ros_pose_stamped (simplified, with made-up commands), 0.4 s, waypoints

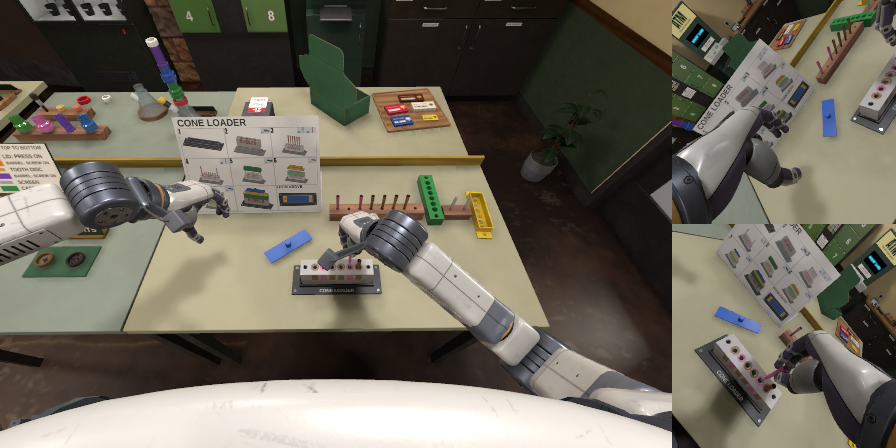R 434 -34 159, 1 1 -100, 94 35 2, 1, tips 15 41 125, 24 58 125, 6 55 126, -10 41 62, -22 39 56. L 464 268 215, 0 0 -100, -91 41 0, 59, tips 15 -9 124, 24 -84 126, 6 -84 125, -10 -40 66, -22 -39 60. Base. Head 0 55. Camera 123 1 706, 57 0 -82, 0 -100 0
right_pose: {position: {x: 0.4344, y: -0.0345, z: 0.1590}, orientation: {x: 0.569, y: 0.823, z: 0.009, w: 0.002}}
right_gripper: {position: 0.0010}
right_thumb: {thumb_x: 0.0153, thumb_y: 0.0407, thumb_z: 0.1249}
right_index: {index_x: 0.0239, index_y: 0.0585, index_z: 0.1254}
right_middle: {middle_x: 0.0063, middle_y: 0.0551, middle_z: 0.1257}
right_ring: {ring_x: -0.0100, ring_y: 0.0407, ring_z: 0.0617}
right_little: {little_x: -0.0217, little_y: 0.0394, little_z: 0.0560}
left_pose: {position: {x: 0.4643, y: 0.2677, z: 0.2153}, orientation: {x: -0.543, y: 0.840, z: 0.002, w: 0.000}}
left_gripper: {position: 0.0595}
left_thumb: {thumb_x: 0.0151, thumb_y: -0.0094, thumb_z: 0.1245}
left_index: {index_x: 0.0240, index_y: -0.0838, index_z: 0.1256}
left_middle: {middle_x: 0.0060, middle_y: -0.0839, middle_z: 0.1254}
left_ring: {ring_x: -0.0098, ring_y: -0.0402, ring_z: 0.0662}
left_little: {little_x: -0.0216, little_y: -0.0392, little_z: 0.0596}
base: {forward: 0.0000, left: 0.0000, turn_left: 0.000}
head: {pan: 0.002, tilt: 0.961}

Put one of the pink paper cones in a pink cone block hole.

right_pose: {position: {x: 0.4326, y: -0.0371, z: 0.1282}, orientation: {x: 0.569, y: 0.822, z: 0.022, w: 0.005}}
right_gripper: {position: 0.0000}
right_thumb: {thumb_x: 0.0152, thumb_y: 0.0453, thumb_z: 0.1234}
right_index: {index_x: 0.0234, index_y: 0.0561, index_z: 0.1246}
right_middle: {middle_x: 0.0062, middle_y: 0.0534, middle_z: 0.1250}
right_ring: {ring_x: -0.0100, ring_y: 0.0408, ring_z: 0.0614}
right_little: {little_x: -0.0215, little_y: 0.0394, little_z: 0.0560}
left_pose: {position: {x: 0.4640, y: 0.2674, z: 0.2156}, orientation: {x: -0.542, y: 0.840, z: 0.002, w: 0.000}}
left_gripper: {position: 0.0599}
left_thumb: {thumb_x: 0.0151, thumb_y: -0.0095, thumb_z: 0.1245}
left_index: {index_x: 0.0241, index_y: -0.0839, index_z: 0.1256}
left_middle: {middle_x: 0.0060, middle_y: -0.0843, middle_z: 0.1254}
left_ring: {ring_x: -0.0098, ring_y: -0.0402, ring_z: 0.0656}
left_little: {little_x: -0.0214, little_y: -0.0393, little_z: 0.0596}
base: {forward: 0.0000, left: 0.0001, turn_left: 0.000}
head: {pan: 0.001, tilt: 0.960}
